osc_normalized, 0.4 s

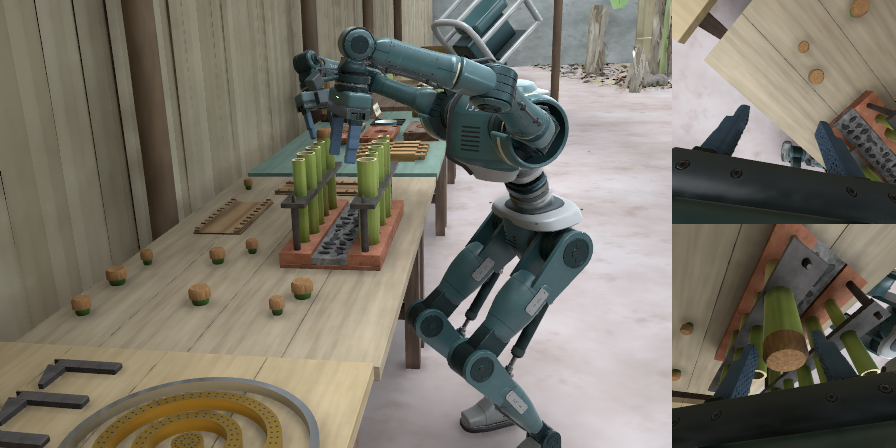R 429 -251 1003, -10 35 -93, -97 -26 0, 63. L 586 378 1074, 18 -1 -98, 3 -100 2, 77. Base. Camera 1011 1658 1350, -29 -91 -30, -95 32 -5

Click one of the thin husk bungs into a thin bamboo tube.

[0.000, 0.000, 0.000, 0.000, 0.000, 0.000, -0.20, 0.000, 0.000, 0.000, 0.000, 0.000, 0.000, -0.39, 0.000, 0.000, 0.000]
